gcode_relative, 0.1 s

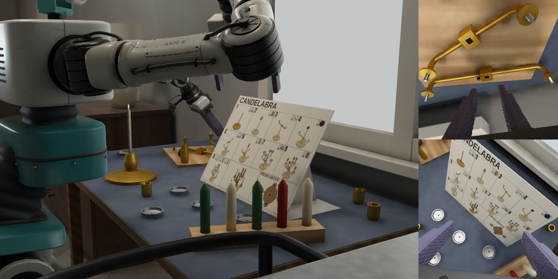R 428 -235 306, 34 19 -92, 48 -88 0, 128. L 752 296 78, 59 -15 -79, 25 97 0, 39. Base. Camera -299 -1094 401, 57 80 -19, 81 -58 0

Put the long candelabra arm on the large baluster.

T2 G91 G1 X-0.6 Y0.1 Z-5.9
